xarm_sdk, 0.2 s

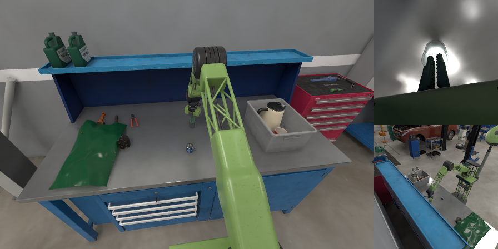R 995 16 47, 0 0 -100, -50 -86 0, 7. Base. Camera 24 184 854, 76 -10 -64, -13 -99 0
arm.set_servo_cartesian([995.0, 15.8, 46.6, 179.9, -0.3, -30.3])
arm.set_gripper_position(56)
base.move(0.0, 0.0, 0.0)

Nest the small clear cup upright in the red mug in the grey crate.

arm.set_servo_cartesian([995.0, 15.8, 36.6, 179.9, -0.3, -30.3])
arm.set_gripper_position(69)
